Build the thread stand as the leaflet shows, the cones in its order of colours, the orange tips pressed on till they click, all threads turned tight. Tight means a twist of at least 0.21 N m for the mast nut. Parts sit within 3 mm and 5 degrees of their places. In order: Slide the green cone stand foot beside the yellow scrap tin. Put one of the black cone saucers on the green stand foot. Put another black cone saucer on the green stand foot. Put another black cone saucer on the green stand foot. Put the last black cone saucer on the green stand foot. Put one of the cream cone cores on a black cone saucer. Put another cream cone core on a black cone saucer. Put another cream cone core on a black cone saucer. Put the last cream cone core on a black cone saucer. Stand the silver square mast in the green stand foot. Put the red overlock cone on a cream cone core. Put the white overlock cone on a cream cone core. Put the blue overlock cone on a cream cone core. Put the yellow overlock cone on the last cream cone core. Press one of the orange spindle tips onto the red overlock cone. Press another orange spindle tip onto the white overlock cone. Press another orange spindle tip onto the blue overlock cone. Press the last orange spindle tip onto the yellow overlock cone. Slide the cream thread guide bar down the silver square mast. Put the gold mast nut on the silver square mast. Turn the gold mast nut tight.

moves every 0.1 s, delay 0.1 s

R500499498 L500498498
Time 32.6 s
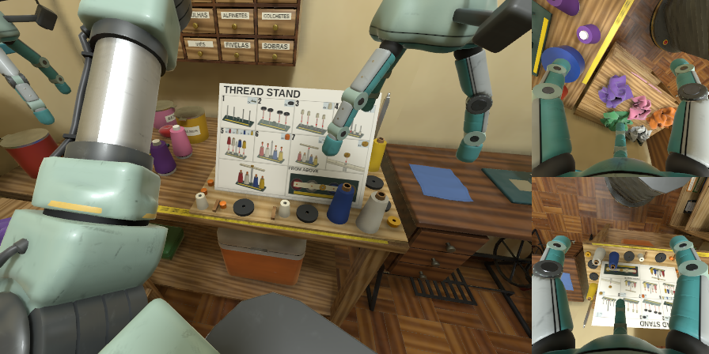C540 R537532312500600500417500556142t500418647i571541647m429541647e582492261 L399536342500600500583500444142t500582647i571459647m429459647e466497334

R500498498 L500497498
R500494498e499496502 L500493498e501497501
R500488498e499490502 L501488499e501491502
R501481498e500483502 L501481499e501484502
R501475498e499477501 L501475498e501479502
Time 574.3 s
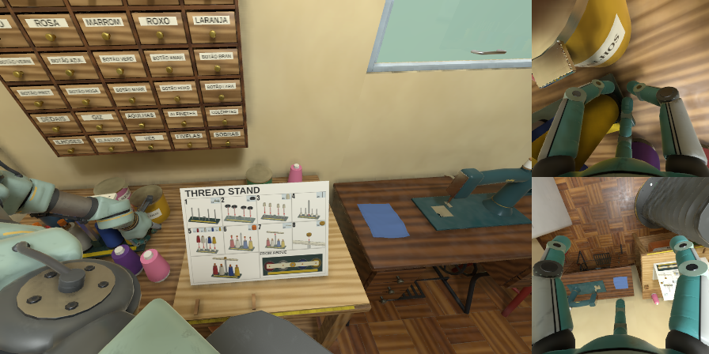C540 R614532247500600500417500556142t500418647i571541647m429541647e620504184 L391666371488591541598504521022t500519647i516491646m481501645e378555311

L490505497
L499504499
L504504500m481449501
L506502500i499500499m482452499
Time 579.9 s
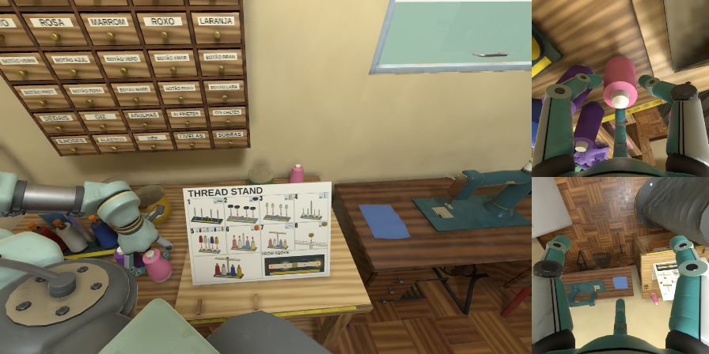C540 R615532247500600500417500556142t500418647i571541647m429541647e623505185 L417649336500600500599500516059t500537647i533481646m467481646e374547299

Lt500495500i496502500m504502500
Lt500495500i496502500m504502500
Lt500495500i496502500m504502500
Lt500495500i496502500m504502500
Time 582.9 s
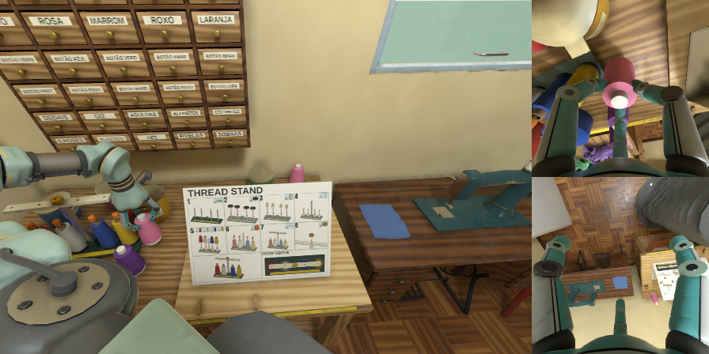C540 R615532247500600500417500556142t500418647i571541647m429541647e623504184 L401642364500600499596500528034t500524646i523486646m479488646e378549306

hold
L500501499
hold
hold
hold
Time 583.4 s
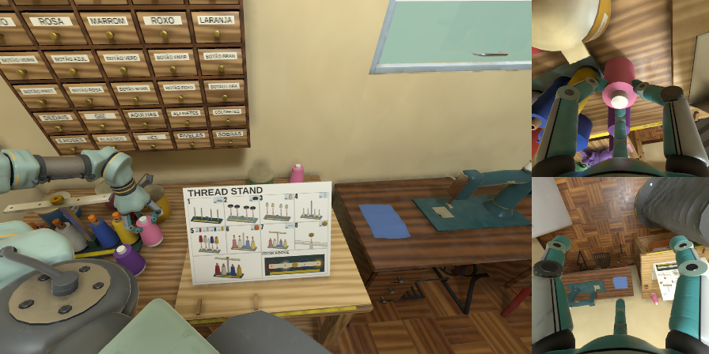C540 R615532247500600500417500556142t500418647i571541647m429541647e623504185 L401645365500600500596500528034t500524646i523486646m479488646e379551308

hold
L501499499499500500500
L501501500498500500500
L501503501497500500500
L500504501
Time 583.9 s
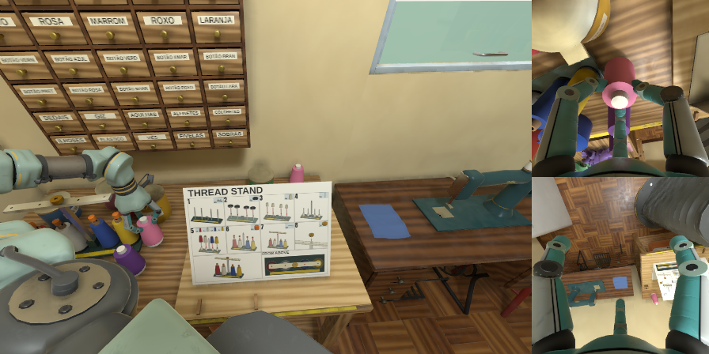C540 R615532247500600500417500556142t500418647i571541647m429541647e623504185 L401646365500600499596500528034t500524646i523486646m479488646e379551309

L500505500
L500506499
L500506498
L500506498
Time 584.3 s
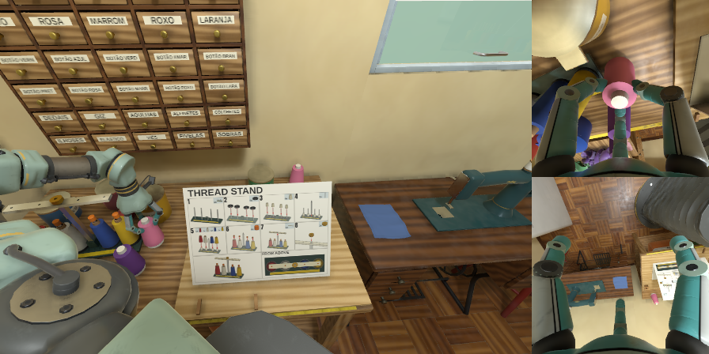C540 R615532247500600500417500556142t500418647i571541647m429541647e623504184 L401648366500600497596501528034t500524646i523486646m479488646e380552311

L500504498
L500497499
hold
hold
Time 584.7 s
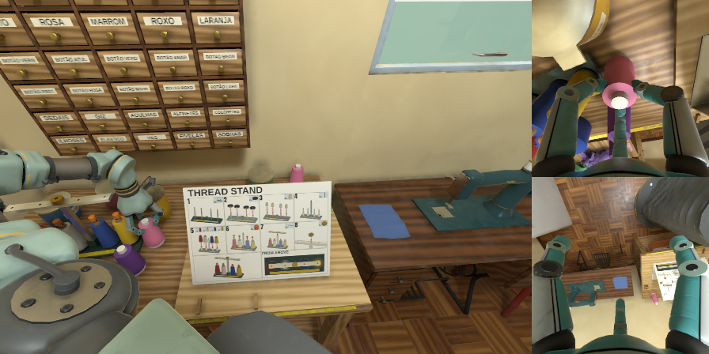C540 R615532247500600500417500556142t500418647i571541647m429541647e622504185 L401648366500600497596501528034t500524646i523486646m479488646e380552312

L500498499
hold
hold
Lt500491497i490506496m509507496
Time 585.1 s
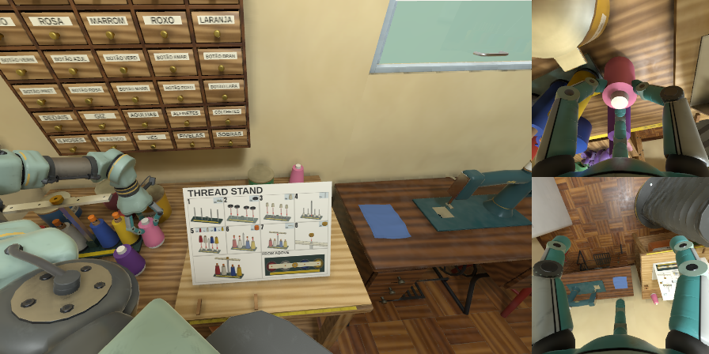C540 R615532247500600500417500556142t500418647i571541647m429541647e623504184 L401648366500600497596501528034t500524646i523486646m479488646e380552311

L500497498t500499500i499501500m501501500
Lt500501500i501499500m499499500
L500495499t500502500i502499500m498499500
L500488499t500503499i503499499m497498499
L500479498t500508500i506497500m494497500
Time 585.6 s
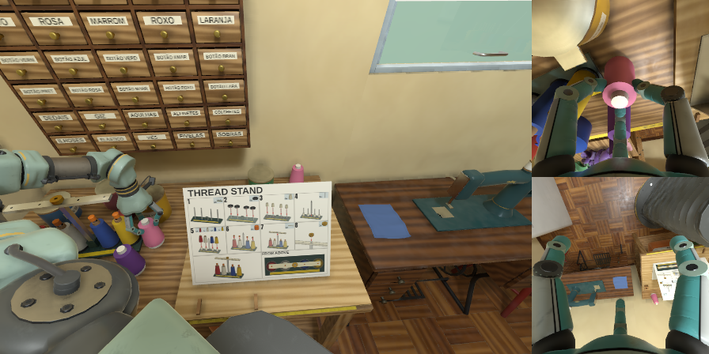C540 R615532247500600500417500556142t500418647i571541647m429541647e623504184 L401648366500600497596501528038t500526647i525485646m477486646e380552311

L501467495t500512500i509495500m490494500
L503459490i507496500
L507458479t500506500i505498500
L511461468m497499500
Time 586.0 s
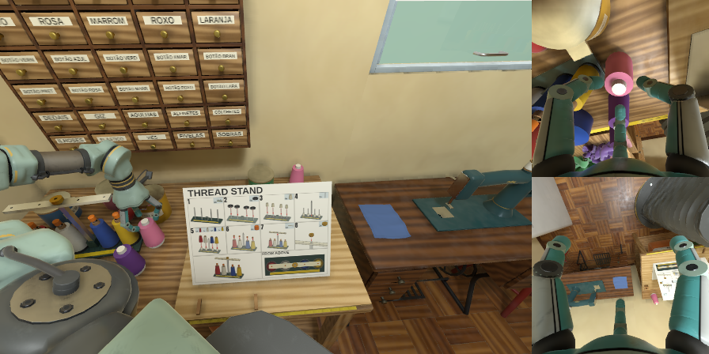C540 R615532247500600500417500556142t500418647i571541647m429541647e623504184 L402638364500600497596501528059t500537647i532481646m468481646e377548305

L514466459t500501500
L515468455e487484465
L515471454
L514473456
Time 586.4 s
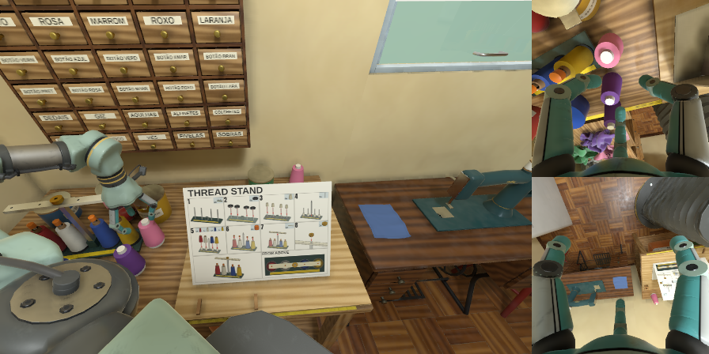C540 R615532247500600500417500556142t500418647i571541647m429541647e623504185 L405628354500600497596501528061t500539647i534481646m467481646e374543297

L512478463
L509482471
L506489482
hold
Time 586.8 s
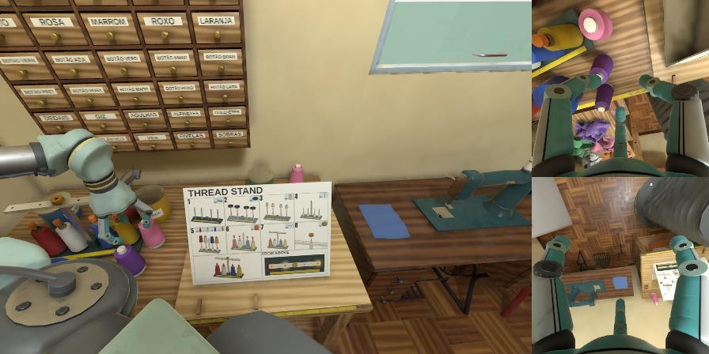C540 R615532247500600500417500556142t500418647i571541647m429541647e623505185 L409621342500600498596501528062t500539647i534481646m467481646e372539288

hold
hold
hold
hold
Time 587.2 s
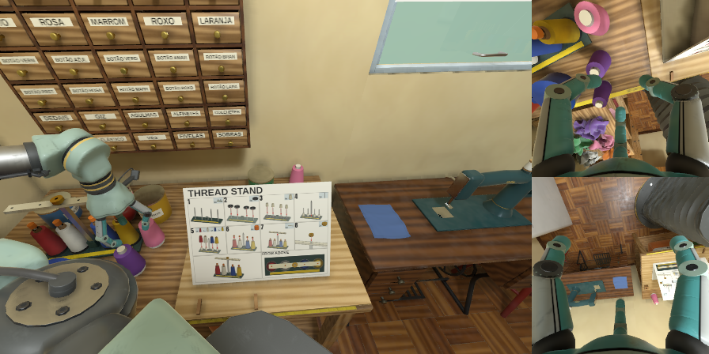C540 R615532247500600500417500556142t500418647i571541647m429541647e623505185 L410619339500600497596501528062t500539647i534481646m467481646e371538287

hold
hold
hold
hold
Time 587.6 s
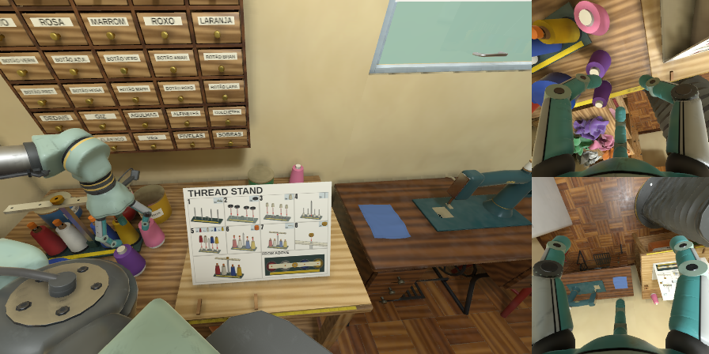C540 R615532247500600500417500556142t500418647i571541647m429541647e623505185 L410619339500600497596501528062t500539647i534481646m467481646e371538287

hold
hold
hold
hold
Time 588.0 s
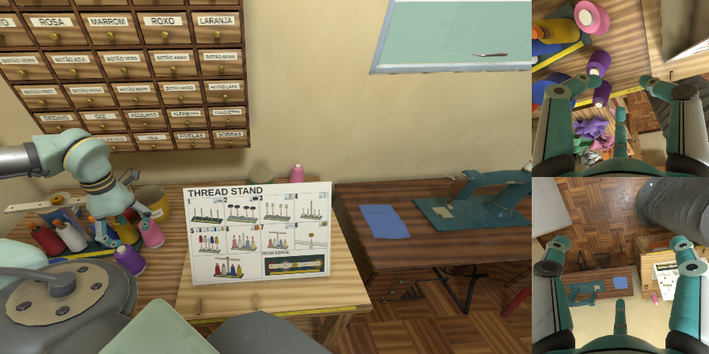C540 R615532247500600500417500556142t500418647i571541647m429541647e623505185 L410619339500600497596501528062t500539647i534481646m467481646e371538287

done
